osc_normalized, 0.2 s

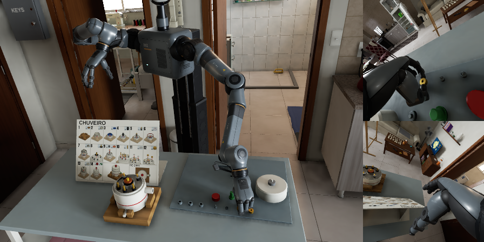R 505 25 1291, 0 0 -100, 100 0 0, 96, tips 17 -13 122, 29 106 123, 6 107 125, -18 107 121. L 428 723 851, 0 0 -100, -63 -77 0, 5, tips 17 -30 107, 25 -60 109, 6 -44 67, -13 -41 60. Camera 1138 1142 1717, -63 -61 -48, -66 74 -8

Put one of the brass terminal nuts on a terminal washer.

[0.000, 0.000, 0.000, 0.000, 0.000, 0.000, -1.00, 0.000, 0.000, 0.000, 0.000, 0.000, 0.000, 0.000, 0.000, 0.000, 0.000, 0.000, 0.000, 0.005, -0.015, 0.100, -0.001, 0.000, -0.006, 1.00, 0.000, 0.000, 0.000, 0.000, 0.006, 0.001, 0.000, 0.000, -0.006, 0.000, 0.000, 0.000]
